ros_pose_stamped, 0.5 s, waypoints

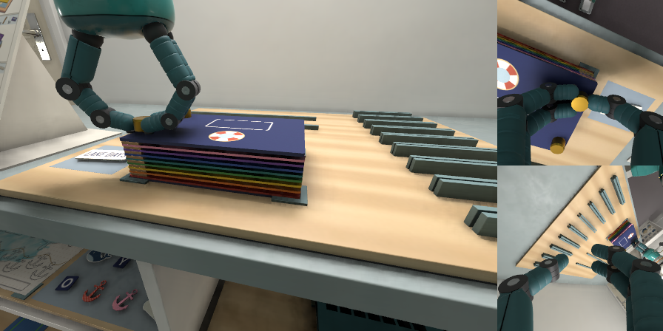R 517 -361 1016, -6 59 -80, -73 52 44, 27, tips 0 -23 145, 12 22 146, -12 21 146. L 362 177 837, -1 -1 -100, -33 94 -1, 8, tips 0 16 129, 12 -10 130, -12 -10 130. Base. Head 13 25. Camera 180 21 896, 88 21 -42, 23 -97 0
right_pose: {position: {x: 0.5170, y: -0.3608, z: 1.0162}, orientation: {x: -0.386, y: 0.867, z: 0.299, w: 0.098}}
right_gripper: {position: 0.0272}
right_thumb: {thumb_x: 0.0000, thumb_y: -0.0228, thumb_z: 0.1453}
right_index: {index_x: 0.0115, index_y: 0.0216, index_z: 0.1464}
right_middle: {middle_x: -0.0115, middle_y: 0.0214, middle_z: 0.1462}
left_pose: {position: {x: 0.3618, y: 0.1766, z: 0.8371}, orientation: {x: 0.167, y: -0.986, z: 0.005, w: 0.005}}
left_gripper: {position: 0.0084}
left_thumb: {thumb_x: 0.0000, thumb_y: 0.0156, thumb_z: 0.1293}
left_index: {index_x: 0.0115, index_y: -0.0098, index_z: 0.1299}
left_middle: {middle_x: -0.0115, middle_y: -0.0100, middle_z: 0.1297}
base: {forward: 0.0000, left: 0.0000, turn_left: 0.000}
head: {pan: 0.232, tilt: 0.434}

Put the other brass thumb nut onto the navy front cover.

right_pose: {position: {x: 0.5168, y: -0.3609, z: 1.0164}, orientation: {x: -0.386, y: 0.867, z: 0.299, w: 0.098}}
right_gripper: {position: 0.0268}
right_thumb: {thumb_x: 0.0000, thumb_y: -0.0229, thumb_z: 0.1450}
right_index: {index_x: 0.0115, index_y: 0.0217, index_z: 0.1463}
right_middle: {middle_x: -0.0115, middle_y: 0.0215, middle_z: 0.1462}
left_pose: {position: {x: 0.3614, y: 0.1764, z: 0.8375}, orientation: {x: 0.168, y: -0.986, z: 0.004, w: 0.005}}
left_gripper: {position: 0.0217}
left_thumb: {thumb_x: 0.0000, thumb_y: 0.0216, thumb_z: 0.1289}
left_index: {index_x: 0.0115, index_y: -0.0179, index_z: 0.1303}
left_middle: {middle_x: -0.0115, middle_y: -0.0184, middle_z: 0.1303}
